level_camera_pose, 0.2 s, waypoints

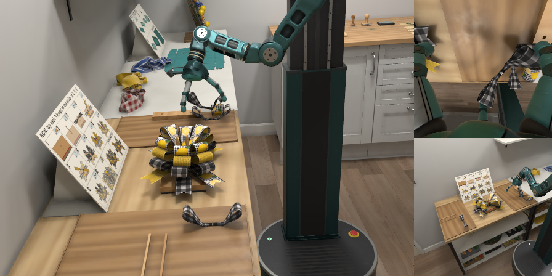R -78 646 1697, 3 100 -5, 53 3 85, 148, tips 0 -95 144, 84 49 144, -85 49 144. Base. Camera 1633, -3 42 90, 100 7 0
R480661674503600495553503585148t500500500i500500500m500500500 B500500500

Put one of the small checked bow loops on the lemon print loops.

R474658682501600498575500566148i492496504m508495504
